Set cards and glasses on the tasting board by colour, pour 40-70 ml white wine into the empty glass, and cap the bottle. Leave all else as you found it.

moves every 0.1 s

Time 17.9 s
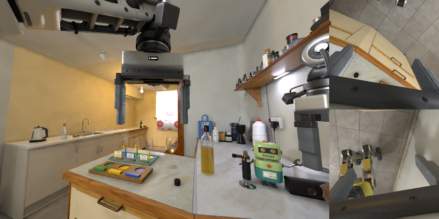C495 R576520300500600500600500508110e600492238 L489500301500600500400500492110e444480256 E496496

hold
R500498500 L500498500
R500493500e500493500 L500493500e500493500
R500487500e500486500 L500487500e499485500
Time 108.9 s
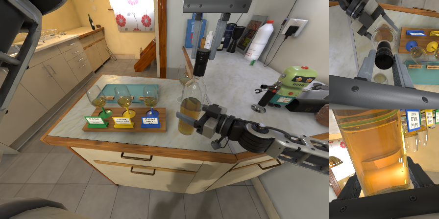C543 R513567326426514566434500425072e614549252 L518520321500600499402500519031e451486304 E512544

hold
L500499499
hold
hold
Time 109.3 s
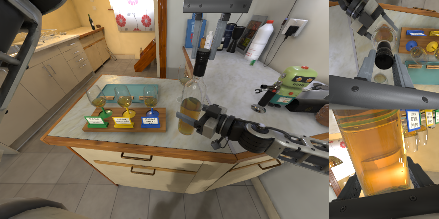C543 R513567326426514566434500425072e614549252 L518520321500600500402500519031e451486304 E512544

L500499499500503500500
L500499500500518500500e500500500
L500499500500535500500
L500499499500542500500
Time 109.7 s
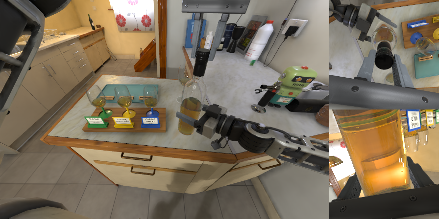C543 R513567326426514566433500425072e614549252 L518520321500600500410500544031e451487305 E512544

L500500499500542500500
L500499499500534500500
L500499500500524500500
L500499499500513500500
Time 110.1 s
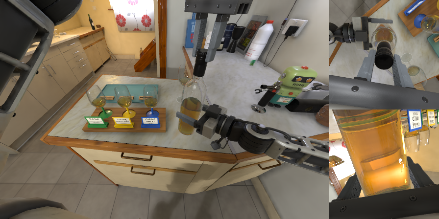C543 R513567326427514567432500427072e614549252 L518521321499600500443500582031e452489307 E512544

hold
L499499499
hold
hold
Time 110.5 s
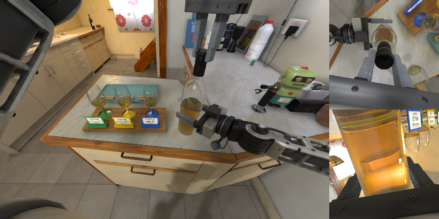C543 R513567326427514567432500426072e614549252 L518521321500600500443500582031e452490307 E512544

hold
L500499499500502500524
hold
L500499500500502500500
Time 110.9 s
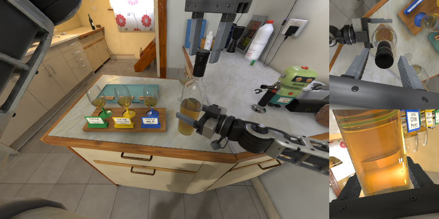C543 R512567326426514566434500425072e614549252 L518520321500600500444500583055e452490307 E512544

L500500500
L500496499
L500487499
L493481496
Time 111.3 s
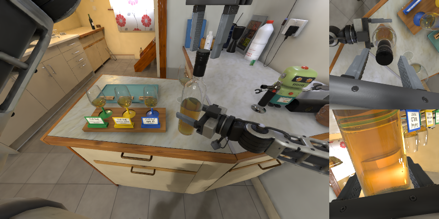C543 R513567326426514566434500425072e614549252 L518517321500600500445500584055e452489306 E512544

L480482490e481488494
R503497503500501500500 L465487484e463484492
R508496508500502500500 L455494479e452489494
R517495516500505500500 L454498478e451497496
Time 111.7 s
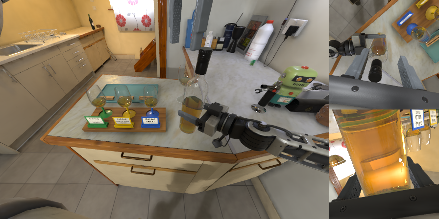C543 R515566328427514567432500427072e615548252 L502512314500600500445500584055e439483303 E512544

R526494524500509500500 L458500480e457501495
R534493531500511500500 L466500484
R539494535501513500500 L476500488
R541495536501514500500 L486500492
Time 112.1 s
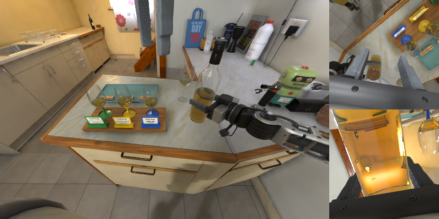C543 R528564340438514577422500437072e616546251 L490512308500600500445500584055e423484301 E512544

R542497536500515500500
R542498535500515500500
R542498535500514500500
R542499535500514500500
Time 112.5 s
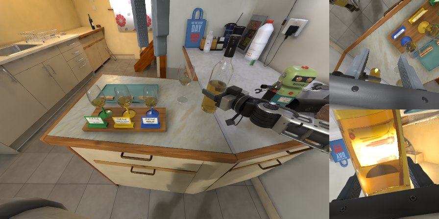C543 R548564358458514590409500458072e615546252 L489512307500600500445500584055e422484301 E512544

R543500534501514500500
R542502533500514500500
R543503533500514500500
R540503531500513500500
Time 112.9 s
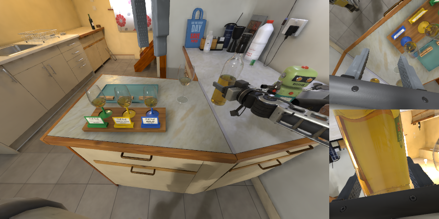C543 R564565371475514596403499475072e613547256 L489512307500600500445500584055e422484301 E512544

R534506527500512500500
R524507519501509499500
R512512509 L499499499
R503510502500501500500
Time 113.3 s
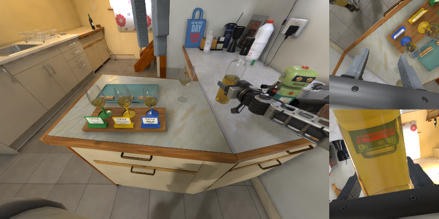C543 R575571380488514598401500487072e609551260 L489512307500600500445500584055e422484301 E512544

R499504499
R500498499
hold
hold
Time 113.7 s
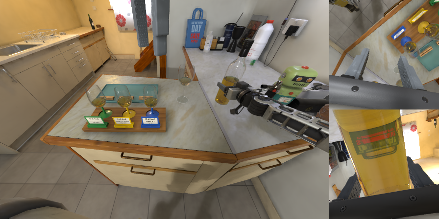C543 R575572380488514598401500487072e609552260 L489512307500600500445500584055e422484301 E512544

hold
hold
R499497499
hold
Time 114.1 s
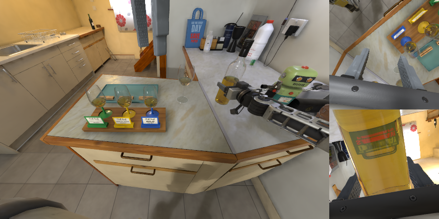C543 R575572380488514598401500487072e609552260 L489512307500600500445500584055e422484301 E512544

R499497499
hold
hold
hold
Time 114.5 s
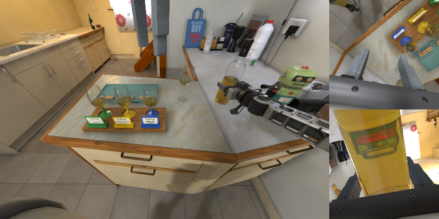C543 R575571380488514598401500487072e609552260 L489512307500600500445500584055e422484301 E512544

R500500499
R500502499
R500504500
R499504500
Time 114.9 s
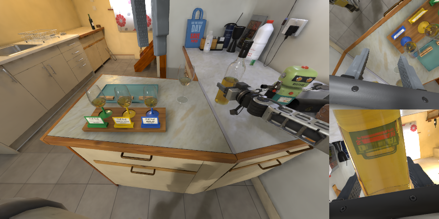C543 R575572380488514598401500487072e609553260 L489512307500600500445500584055e422484301 E512544

R499505499
R500499500
hold
R500499499
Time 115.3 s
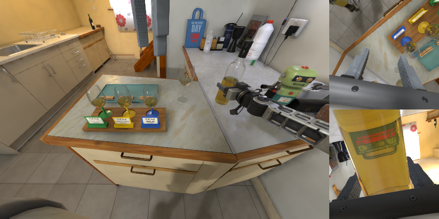C543 R575572380487514598401500487072e609552260 L489512307500600500445500584055e422484301 E512544

hold
hold
hold
R500498499
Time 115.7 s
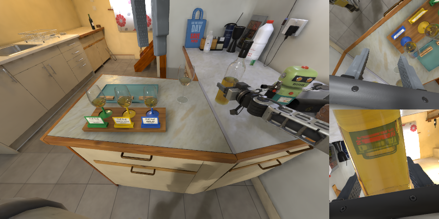C543 R575572380487514598401500487072e609553260 L489512307500600500445500584055e422484301 E512544

hold
hold
hold
hold
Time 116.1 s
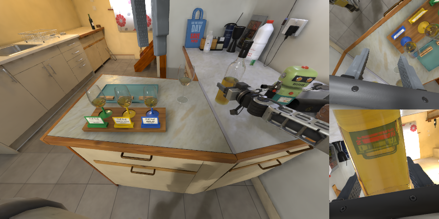C543 R575572380487514598401500487072e609553260 L489512307500600500445500584055e422484301 E512544

hold
hold
hold
hold
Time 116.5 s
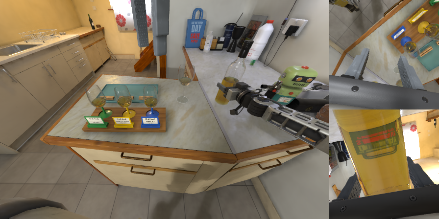C543 R575572380487514598401500487072e609553260 L489512307500600500445500584055e422484301 E512544

R500499499500500500518
hold
hold
R500503500
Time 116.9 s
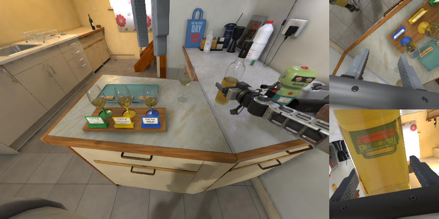C543 R575572380487513598401500487090e609552260 L489512307500600500445500584055e422484301 E512544

R500502498
R500501492
R501499483500500500505
R502497474
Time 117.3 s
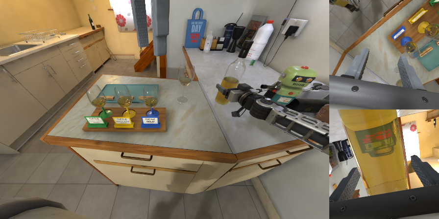C543 R576572375488514598401500487095e611552257 L489512307500600500445500584055e422484301 E512544

R504496467500500500505
R504494461
R504494458500500500503
R504494462
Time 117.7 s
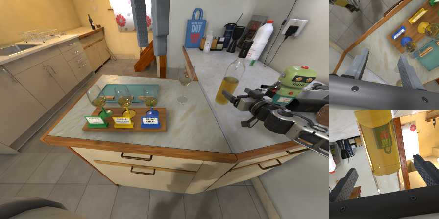C543 R577570360488514598401500488103e618549243 L489512307500600500445500584055e422484301 E512544

R503496469
R502497478
R501498486
R501499494
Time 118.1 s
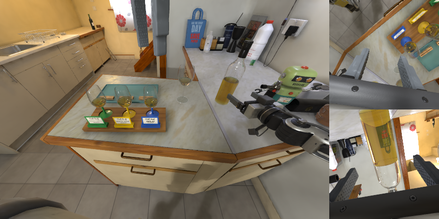C543 R578568349488514598401500488103e621546234 L489512307500600500445500584055e422484301 E512544

R500500498
R500500500
hold
hold
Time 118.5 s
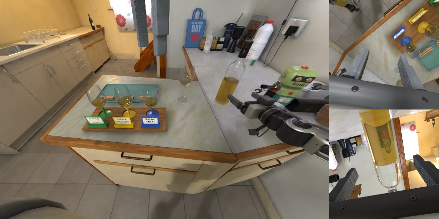C543 R579568349488514598401500488103e621546234 L489512307500600500445500584055e422484301 E512544

hold
R500501501
R501501501
hold
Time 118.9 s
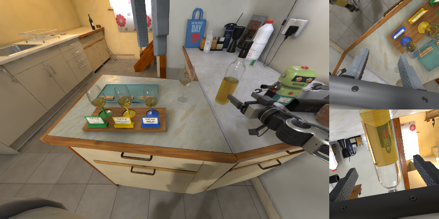C543 R579568349488514598401500487103e621546234 L489512307500600500445500584055e422484301 E512544

hold
hold
hold
hold
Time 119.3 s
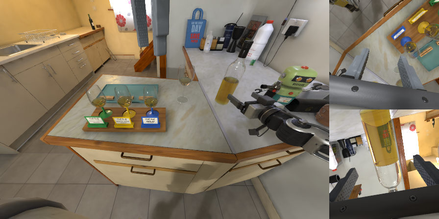C543 R579568349488514598401500488103e621546234 L489512307500600500445500584055e422484301 E512544

hold
hold
hold
hold
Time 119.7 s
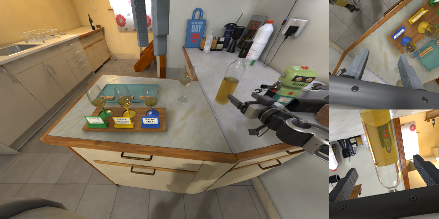C543 R579568349488514598401500488103e621546234 L489512307500600500445500584055e422484301 E512544

hold
hold
hold
hold
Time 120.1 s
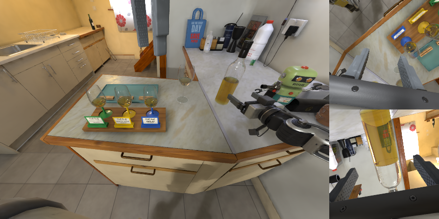C543 R579568349488514598401500488103e621546234 L489512307500600500445500584055e422484301 E512544

hold
hold
hold
hold
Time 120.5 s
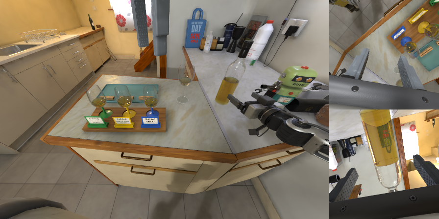C543 R579568349488514598401500488103e621546234 L489512307500600500445500584055e422484301 E512544

done
